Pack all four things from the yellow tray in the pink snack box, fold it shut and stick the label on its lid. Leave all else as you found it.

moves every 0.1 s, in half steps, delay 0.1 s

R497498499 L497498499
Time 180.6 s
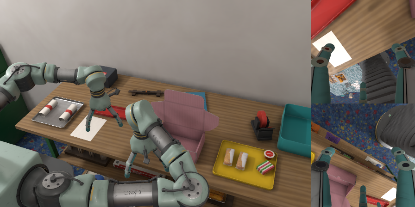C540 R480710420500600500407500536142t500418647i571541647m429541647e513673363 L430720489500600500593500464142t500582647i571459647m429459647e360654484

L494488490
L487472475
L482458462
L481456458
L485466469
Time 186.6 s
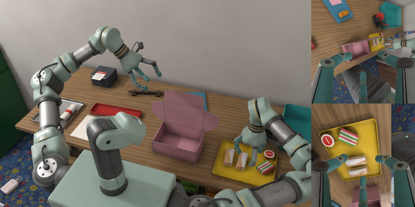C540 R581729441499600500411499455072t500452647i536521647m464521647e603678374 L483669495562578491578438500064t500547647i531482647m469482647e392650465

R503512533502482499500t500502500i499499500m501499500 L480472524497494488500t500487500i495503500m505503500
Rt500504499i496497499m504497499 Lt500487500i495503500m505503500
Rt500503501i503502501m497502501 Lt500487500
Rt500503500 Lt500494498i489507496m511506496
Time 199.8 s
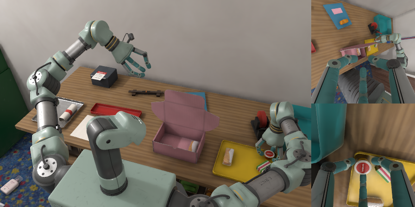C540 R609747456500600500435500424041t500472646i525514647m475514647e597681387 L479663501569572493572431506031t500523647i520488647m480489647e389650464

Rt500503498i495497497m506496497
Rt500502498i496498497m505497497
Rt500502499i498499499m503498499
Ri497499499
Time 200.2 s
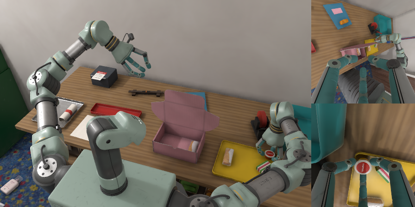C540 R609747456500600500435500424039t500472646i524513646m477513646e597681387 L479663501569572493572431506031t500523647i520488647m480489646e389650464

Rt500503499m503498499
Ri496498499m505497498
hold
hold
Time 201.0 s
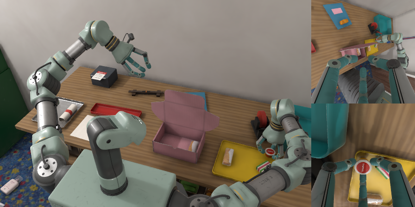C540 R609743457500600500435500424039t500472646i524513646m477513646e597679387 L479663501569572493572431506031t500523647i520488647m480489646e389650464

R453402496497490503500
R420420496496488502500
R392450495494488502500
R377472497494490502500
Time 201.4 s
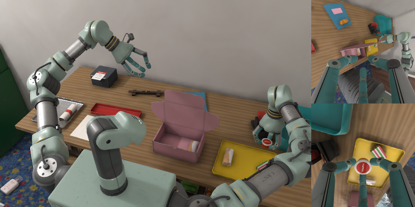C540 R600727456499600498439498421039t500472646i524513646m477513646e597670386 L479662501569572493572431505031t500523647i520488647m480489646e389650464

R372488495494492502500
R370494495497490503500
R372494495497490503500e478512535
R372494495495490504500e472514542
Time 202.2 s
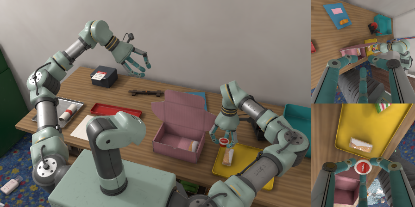C540 R555724456496600493450492414039t500472646i525513646m477513646e591670396 L479662501569572493572431506031t500523647i520488647m480489646e389650464

R374496520496492502500
R377496527497490503500
R378496535497490503500
R382496540497490503500
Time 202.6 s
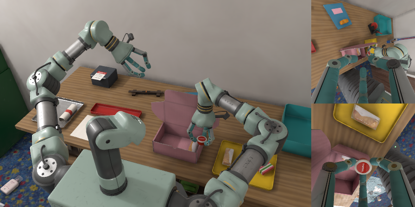C540 R536724460496599491454490412039t500472646i525513646m477513646e580670408 L479663501569572493572431506031t500523647i520488647m480489646e389650464

R386498543497492503500
R393498544497492503500
R411498537499492503500
R435496527
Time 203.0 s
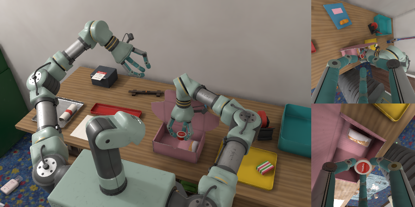C540 R513724469494599488459486410039t500472646i525513646m477513646e563670420 L479663501569572493572431506031t500523647i520488647m480489646e389650464

R464496513
hold
R499498498
hold
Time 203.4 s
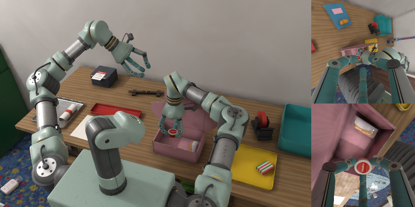C540 R506724472494599488461486409039t500472646i525513646m477513646e555669425 L479663501569572493572431506031t500523647i520488647m480489646e389650464

hold
hold
hold
R503498497
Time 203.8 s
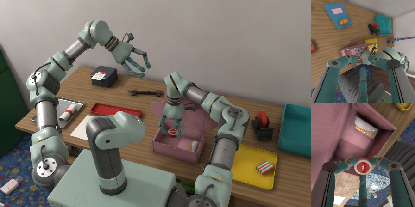C540 R506724472494599488461486409039t500472646i525513646m477513646e555669425 L479663501569572493572431506031t500523647i520488647m480489646e389650464

R505498496
hold
hold
hold
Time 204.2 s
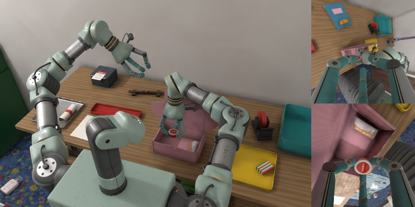C540 R507724472494599488461486409039t500472646i525513646m477513646e555670424 L479663501569572493572431506031t500523647i520488647m480489647e389650464

R502518495497498499500e493520505
R501542493
R501568493
R500578496500498500500
R502580495
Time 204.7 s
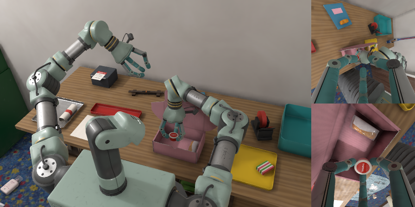C540 R507729471495599486462485409039t500472646i525513646m477513646e555674425 L479663501570572493572431506031t500523647i520488647m480489646e389651464

R500572496
R500558496
R500542496t500503499i497499499m503497499
R500524496t500501500i499500500m501499500
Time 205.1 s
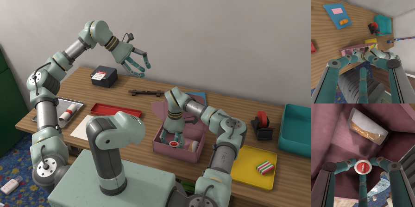C540 R507744471495599486462485409039t500472646i525513646m477513646e555683424 L479663501569572493572431506031t500523647i520488647m480489646e389650464

Rt500499500i501500500m499500500
Rt500498500i502501500m498501500
Rt500497500i503501500m498502500
hold
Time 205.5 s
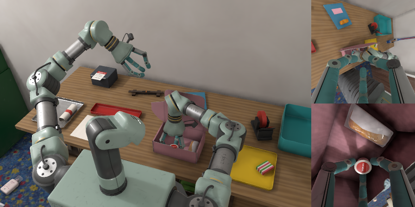C540 R507747471495599486462485408041t500471646i526513646m475514646e555685424 L479663501569572493572431506031t500523647i520488647m480489646e389650464

Ri501501500m498502500
Rt500499500i501501500m498501500
Rt500499500i501501500m498501500
Ri501501500
Ri500501500
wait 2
R502476499
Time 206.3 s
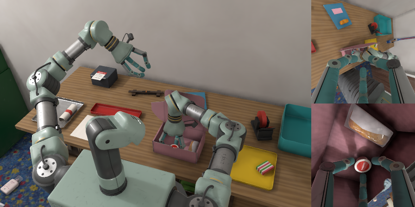C540 R507747471495599486462486408048t500468646i528516646m472516647e555685424 L479663501569572493572431506031t500523647i520488647m480489647e389650464

R503450501503500501500
R503418501503496501500
R506404498503490501500
R517406489503478501500
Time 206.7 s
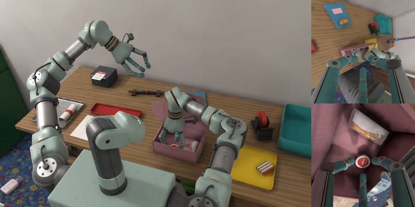C540 R507740471495599487463486408048t500468646i528516646m472516647e555681424 L479663501569572493572431506031t500523647i520488647m480489646e389650464

R536424478503466501500
R560452462503458501500e554470473
R581476451503456501500e574484459
R595492441503456503500
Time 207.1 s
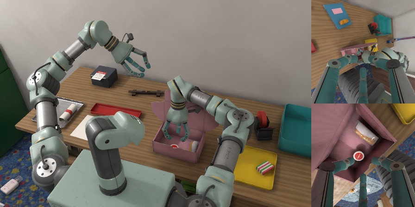C540 R512726468496599488480488403048t500468646i528516646m472516647e561670422 L479663501570571493572431506031t500523647i520488647m480489646e389650464

R603496440505456502500
R604498442505456502500
R605500446504456500500t500496500i504502500m496502500
R606502452503456501500
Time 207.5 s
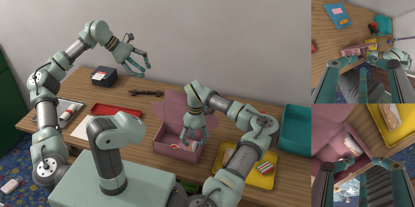C540 R529726459498600491506491401048t500468646i528516646m472516647e577668411 L479663501569572493572431506031t500523647i520488647m480489647e389650464

R606504458503458501500
R607504464503458501500
R605506467503456501500
R608506473505456502500
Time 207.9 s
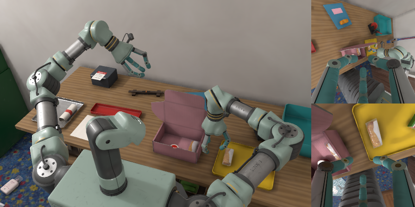C540 R548727451500600492532493406056t500464646i532518646m468518647e589666398 L479663501569572493572431506031t500523647i520488647m480489646e389651464

R611508476505456502500
R613510479505456502500
R613510479504456500500
R613510481504456500500
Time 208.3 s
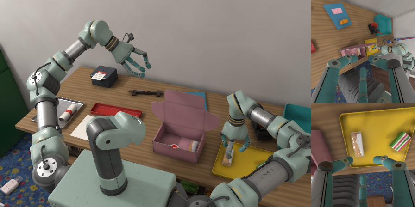C540 R568728447500600495556496418057t500464646i532518646m468518647e598665385 L479663501569572493572431506031t500523647i520488647m480489646e389651464

R612508482504456500500
R612508482504456500500
R607508482504458500500
R591508484504464500500
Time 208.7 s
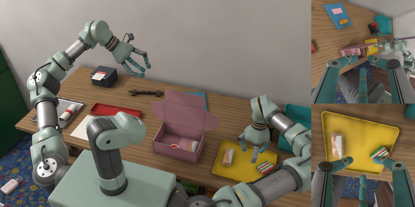C540 R588731443500600498576499435057t500464646i532518646m468518647e602665376 L479663501569572493572431506031t500523647i520488647m480489646e389651464

R568504487503472501500
R538500493502484499500
hold
hold
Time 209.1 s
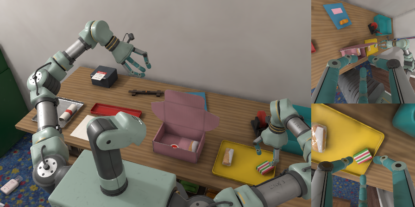C540 R602732441499600500587500450057t500464646i532518646m468518647e604665371 L479662501569572493572431506031t500523647i520488647m480489646e389651464

hold
hold
hold
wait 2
R496498500
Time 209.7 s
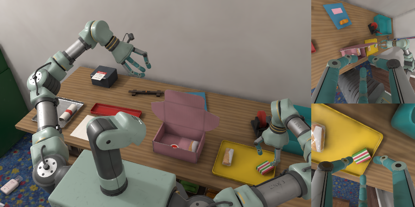C540 R602732441500600500587500451057t500464646i532518646m468518647e604665371 L479663501569572493572431506031t500523647i520488647m480489646e389650464

hold
hold
R497496499
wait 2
R498514496t500501500i498500500m502499500
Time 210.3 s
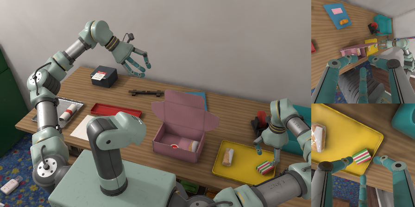C540 R601732441500600500587500451057t500464646i532518646m468518647e604665371 L479663501569572493572431506031t500523647i520488647m480489646e389650464

R498532496t500505499i494497499m507496498
R498550496t500501500i499500500m502499500
R499554498t500504499i495497499m505497499
R499550498t500499501i501501501m498501501
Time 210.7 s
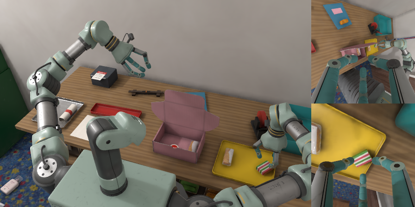C540 R601737441500600500587500451049t500467646i529517646m472516646e604668371 L479662501569572493572431506031t500523647i520488647m480489647e389650464

R499542498
R499536498t500498501m497502501
R499530498
R498520496
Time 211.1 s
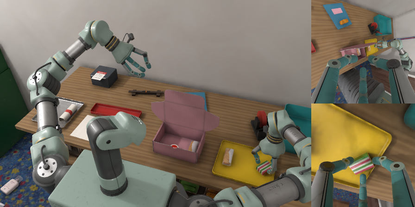C540 R601746441500600500587500451052t500466647i529517647m471517647e604672372 L479663501569572493572431506031t500523647i520488647m480489646e389650464

hold
hold
Rt500505500i496498500m504498500
Ri496497500m505497500
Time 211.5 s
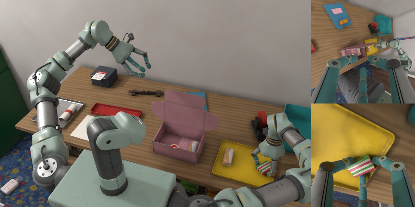C540 R601748441500600500587500451052t500466647i529517647m470517647e604674372 L479663501569572493572431506031t500523647i520488647m480489646e389650464

Rt500505500i496497500
Rt500501500i499499500m501499500
Rt500504498i495497498m505497498
Rt500506498i492495497m508496497
Ri492496497
Rt500506499m507496498
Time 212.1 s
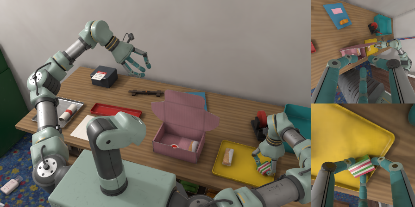C540 R601748441500600500587500451044t500470646i526515647m474515647e604674372 L479663501569572493572431506031t500523647i520488647m480489646e389650464

hold
Ri493495498
Rt500505498
hold
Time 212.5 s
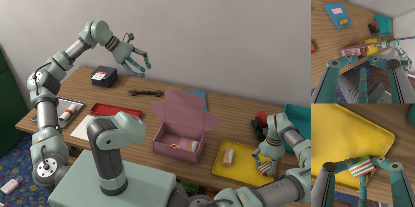C540 R601748441500600500587500451043t500471647i526515646m474515646e604674372 L479663501569572493572431506031t500523647i520488647m480489646e389650464

R499492498
R500474500
R500452500503502501500
R498434501503514501500
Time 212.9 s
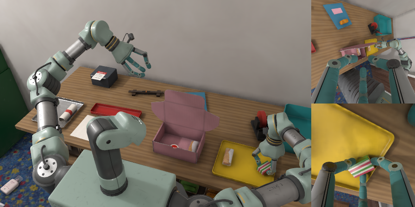C540 R602747441500600500587500451042t500471646i526515646m475514646e604673372 L479663501569572493572431506031t500523647i520488647m480489647e389650464

R496428500503528503500
R489430500502540504500
R484438502502544504500
R476446506502546504500
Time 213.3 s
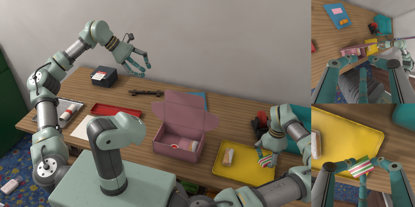C540 R601736441499600502580502440041t500472646i525514646m475514646e604668370 L479662501569572493572431506031t500523647i520488647m480489646e389650464

R469456509501544502500
R457464511502544504500
R449474513502544504500
R441484514502544504500
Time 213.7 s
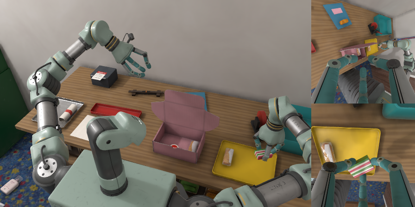C540 R597729443498600503563504422041t500472646i525514646m475514646e604665371 L479663501569572493572431506031t500523647i520488647m480489646e389650464

R433490517502544504500
R430494518502544504500
R430494518503546503500
R430494518503544503500
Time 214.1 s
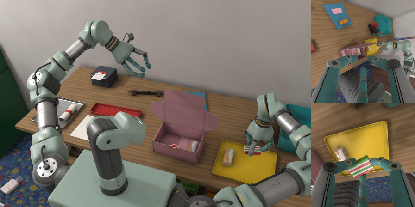C540 R585726446496600505536506407041t500472646i525514646m475514646e603666374 L479663501569572493572431506031t500523647i520488647m480489646e389650464

R430494518503544503500
R430494518502544504500i493497498m506498498
R430494518502546504500
R430494518502546504500
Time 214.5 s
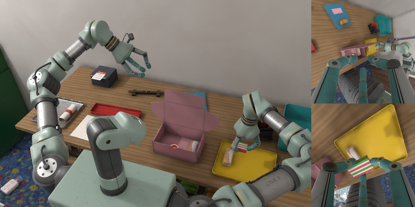C540 R573726450496600508510508401041t500472646i525514646m475514646e601668380 L479663501569572493572431506031t500523647i520488647m480489646e389650464

R428494519502544504500
R428494519503544503500
R430494520503544503500
R433496521503546503500
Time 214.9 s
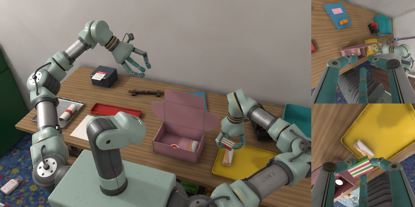C540 R561725454497599510483509402040t500472646i524514646m476514646e597669387 L479663501569572493572431506031t500523647i520488647m480489647e389650464

R431494522502544504500
R432496524502544504500
R432496524502544504500i495497498m505496498
R435496525503546503500
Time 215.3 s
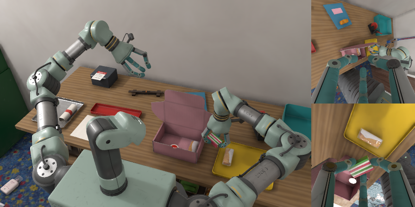C540 R549725459498599512457510410040t500472646i524514646m476514646e592671395 L479663501569572493572431506031t500523647i520488647m480489646e389650464

R434496528503546503500e454520551
R434496529503544503500
R434496529502544504500
R437498531502544504500
